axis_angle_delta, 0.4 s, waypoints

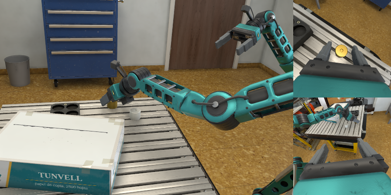R 428 -131 221, 36 83 -44, 91 -42 -4, 94. L 733 182 30, 71 -24 -66, -32 -95 0, 64. Camera 131 960 527, 45 -77 -44, -85 -53 6

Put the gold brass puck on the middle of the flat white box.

right position: 0.0 0.0 0.0
left position: 0.3 0.0 -0.6; gripper: 1.1
